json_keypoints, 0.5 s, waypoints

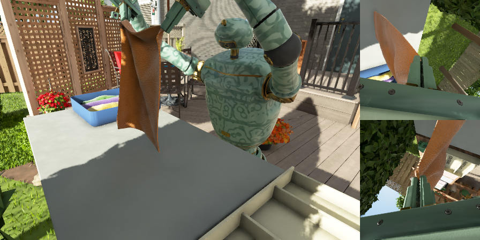R 637 -95 1270, 39 73 -56, -79 -5 -61, 4. L 629 131 1244, 56 -27 -79, 82 0 58, 2. Base. Camera 975 619 1232, -58 -72 -39, -78 62 1
{"right": {"points": [590.8, -183.1, 1338.0, 646.4, -94.9, 1277.5, 627.6, -96.0, 1263.2]}, "left": {"points": [562.0, 162.8, 1338.2, 637.8, 130.6, 1250.2, 619.5, 130.6, 1237.3]}, "base": [0.0, 0.0, 0.000]}

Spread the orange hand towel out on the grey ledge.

{"right": {"points": [609.5, -188.6, 1322.2, 672.9, -100.9, 1268.9, 656.1, -101.1, 1253.6]}, "left": {"points": [574.9, 148.4, 1351.3, 663.6, 133.8, 1271.2, 649.0, 133.6, 1257.6]}, "base": [0.0, -0.1, 0.000]}
